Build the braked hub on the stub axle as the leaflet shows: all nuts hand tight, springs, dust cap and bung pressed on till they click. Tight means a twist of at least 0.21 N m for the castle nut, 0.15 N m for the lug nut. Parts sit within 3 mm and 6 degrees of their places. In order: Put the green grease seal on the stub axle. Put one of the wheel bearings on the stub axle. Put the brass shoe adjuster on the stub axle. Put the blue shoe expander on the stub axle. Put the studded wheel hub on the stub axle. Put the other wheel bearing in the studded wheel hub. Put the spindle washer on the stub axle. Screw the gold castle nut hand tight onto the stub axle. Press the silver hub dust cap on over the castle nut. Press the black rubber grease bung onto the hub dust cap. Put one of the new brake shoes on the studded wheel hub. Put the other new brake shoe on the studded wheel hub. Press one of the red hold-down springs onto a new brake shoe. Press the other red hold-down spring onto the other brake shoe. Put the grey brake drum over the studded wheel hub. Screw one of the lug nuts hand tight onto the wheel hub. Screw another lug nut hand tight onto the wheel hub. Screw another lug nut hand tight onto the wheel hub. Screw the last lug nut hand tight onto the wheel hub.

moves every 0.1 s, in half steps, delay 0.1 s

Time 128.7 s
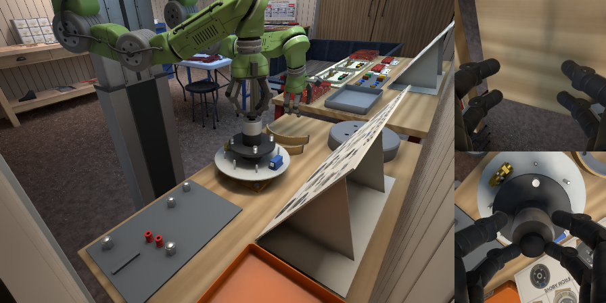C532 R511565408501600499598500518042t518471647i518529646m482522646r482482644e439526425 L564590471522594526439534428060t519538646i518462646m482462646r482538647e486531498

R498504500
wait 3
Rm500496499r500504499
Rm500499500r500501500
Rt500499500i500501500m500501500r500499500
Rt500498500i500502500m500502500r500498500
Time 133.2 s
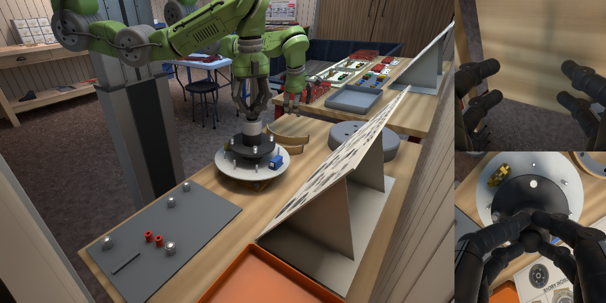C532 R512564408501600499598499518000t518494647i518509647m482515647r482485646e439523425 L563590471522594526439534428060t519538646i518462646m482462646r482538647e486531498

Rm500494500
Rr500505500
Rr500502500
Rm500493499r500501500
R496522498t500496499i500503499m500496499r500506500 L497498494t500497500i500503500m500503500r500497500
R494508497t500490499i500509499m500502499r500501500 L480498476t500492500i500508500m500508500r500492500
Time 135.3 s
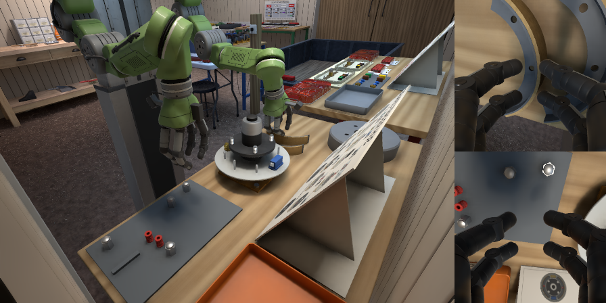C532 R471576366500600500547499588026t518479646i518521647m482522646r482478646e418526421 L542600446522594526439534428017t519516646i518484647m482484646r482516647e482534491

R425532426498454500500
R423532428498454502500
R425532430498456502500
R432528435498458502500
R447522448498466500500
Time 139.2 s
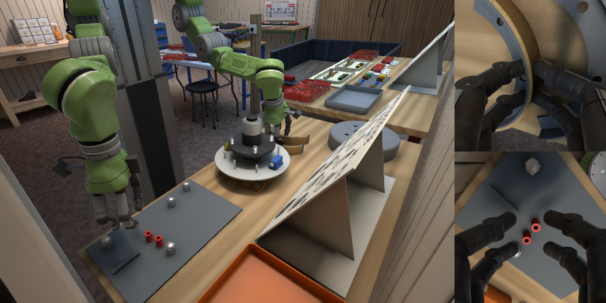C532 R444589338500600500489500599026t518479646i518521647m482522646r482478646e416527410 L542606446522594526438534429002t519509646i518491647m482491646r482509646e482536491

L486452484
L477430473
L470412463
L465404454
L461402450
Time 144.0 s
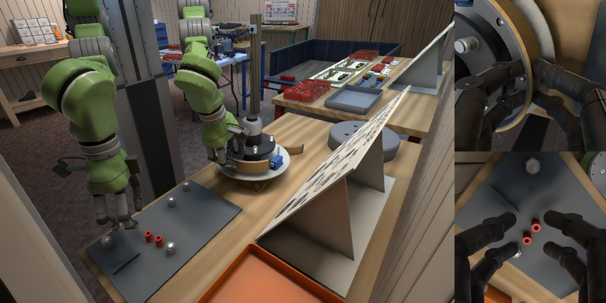C532 R444589338500600500489500599026t518479646i518521647m482522646r482478646e415527410 L497591386522594526439534429002t519509646i518491647m482491646r482509646e475522446

L500508504
L500502504498502498500
hold
L500498502
hold
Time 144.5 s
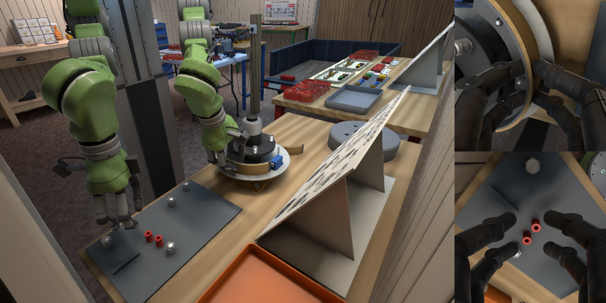C532 R444589338500600500489500599026t518479646i518521647m482522646r482478646e415527410 L497592386523594525438534429002t519509646i518491647m482491646r482509646e475523447

hold
L500498504t500492496i500512494m500511495r500489495
L500500504t500497499i500504499m500504499r500496499
Lt500501500i500499500m500499500r500501500
L500496504t500501500i500499500m500499500
L496488502t500502500i500498500m500499500r500502500
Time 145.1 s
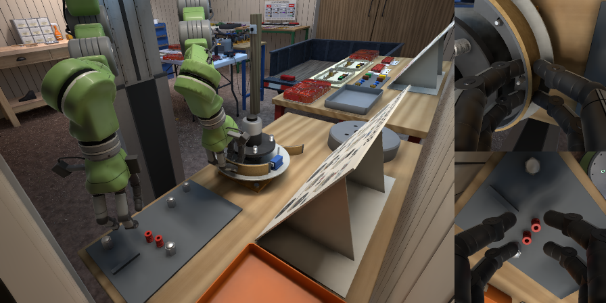C532 R444589338500600500489500599026t518479646i518521647m482522646r482478646e416527410 L497593386523594525439534429004t519510647i518490647m482490647r482510647e475523447

L496478498t500502500m500498500r500502500
L509460493t500503499i500497499m500497499r500503499
L529446487t500502500i500498499r500502500
L563444478500498500500
L589452477500492502500m500499500
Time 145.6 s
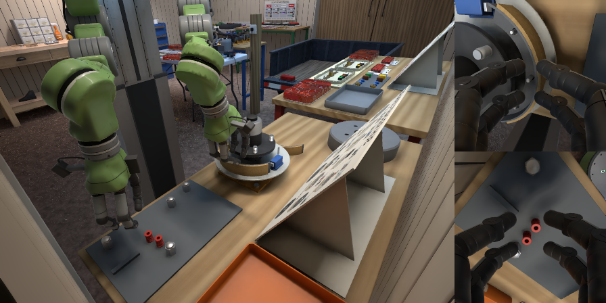C532 R444589338500600500489500599026t518479646i518521647m482522646r482478646e416527410 L501584383523594525439534429011t519513646i518487647m482487646r482513646e476519445

L607458493494470501500
L611464517486448499500
L599472554482436498500
L580480585482434498500
L557488608484432500500
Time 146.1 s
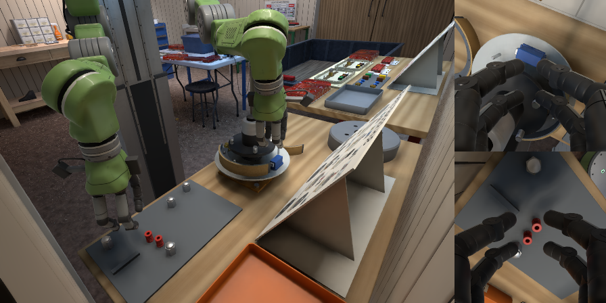C532 R444589337500600500489500599026t518479646i518521647m482522646r482478646e415527410 L527576387514596523469526408011t519513647i518486647m482486646r482513647e490514444

L540496617484432500500
L528506621486432501500
L520518621486432501500
L512534618486432501500
L507550611486432501500
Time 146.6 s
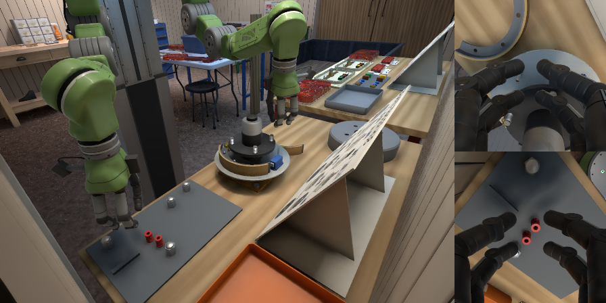C532 R444589338500600500489500599026t518479646i518521647m482522646r482478646e415527410 L535577417503599512528510405011t519513647i518486647m482486646r482513647e493529470

L501572587488434501500
L498588560488438501500
L499580532490450501500
L499560512492464499500
L500532502496480500500
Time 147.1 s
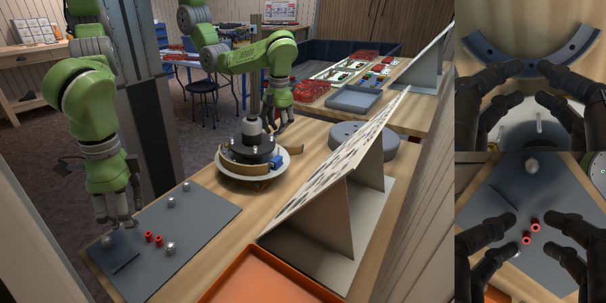C532 R444589338500600500489500599026t518479646i518521647m482522646r482478646e416527410 L535595433499600501572501431011t519513647i518486647m482486646r482513647e486546489

hold
hold
L498498504
Lt500503500i500497500m500497500r500503500
L498500502t500509500i500492500m500492500r500509500
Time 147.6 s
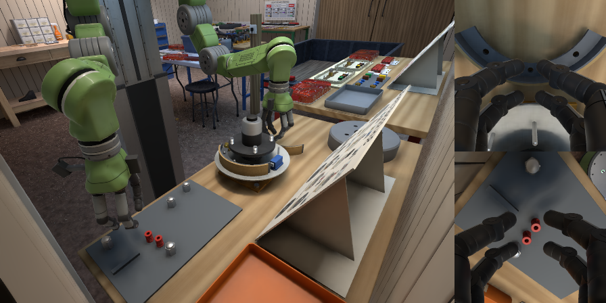C532 R444589338500600500489500599026t518479646i518521647m482522646r482478646e416527410 L535598433499600500576500435011t519513647i518486647m482486646r482513647e485547490

L498502502t500514500i500487500m500487500r500514500
L498504500t500516500i500483500m500483500r500517500
L498504500t500516500i500482500m500482500r500517500
Lr500512500
L498502502i500493500m500493500
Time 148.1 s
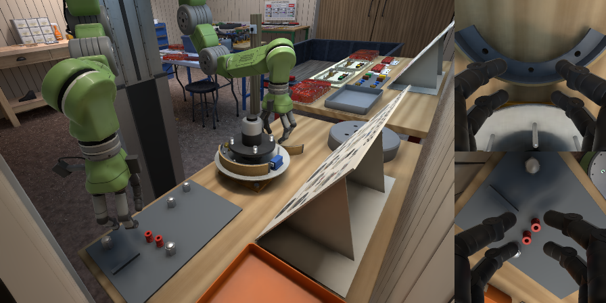C532 R444589338500600500489500599026t518479646i518521647m482522646r482478646e416527410 L535599432499600500576501435052t519534647i518466647m482466646r482533647e485547490

L498504502
hold
L498502500
L498502500
L498504500
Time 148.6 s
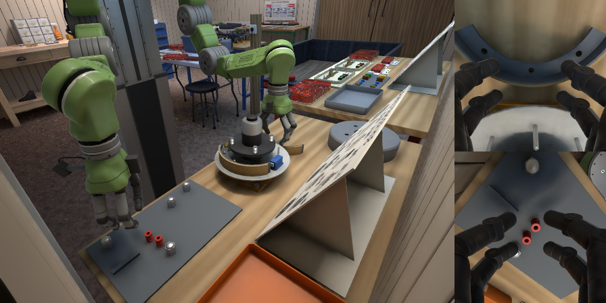C532 R444589338500600500489500599026t518479646i518521647m482522646r482478646e416527410 L534600432499600500576500435060t519538647i518462647m482462646r482537647e485548490

hold
L498504502
L498504502
L498504500500500498500
L500504500
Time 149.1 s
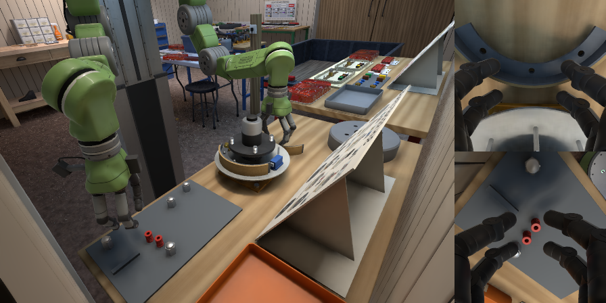C532 R444589338500600500489500599026t518479646i518521647m482522646r482478646e416527410 L534601432499600500576500435060t519538647i518462647m482462646r482537647e485548490

L500512502
L500520502498500500500
L500520502
L500514504
L509506513
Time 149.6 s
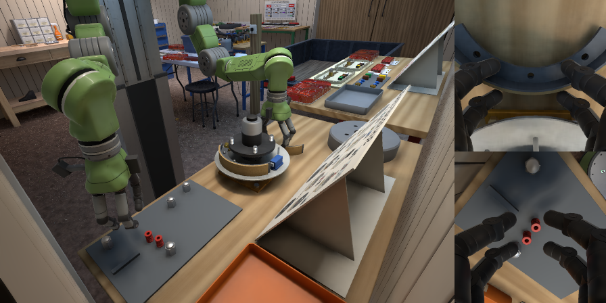C532 R444589338500600500489500599026t518479646i518521647m482522646r482478646e416527410 L534605432500600500576500435060t519538647i518462647m482462646r482537647e484549491

L518502524
L529498535
L537498546
L539500546
L534498540
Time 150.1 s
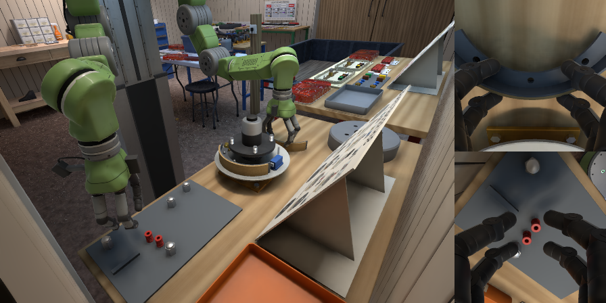C532 R444589338500600500489500599026t518479646i518521647m482522646r482478646e416527410 L541605439500600499576499435060t519538647i518462647m482462646r482538647e485549493

L518494524
L503486506
L496476498
L496468498
L498476500
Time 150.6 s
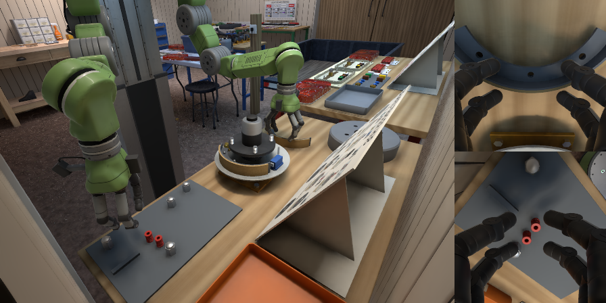C532 R444589338500600500489500599026t518479646i518521647m482522646r482478646e416527410 L544602443500600499576499435060t519538647i518462647m482462646r482538647e486549494

hold
L500498502
hold
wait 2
L498498500
hold
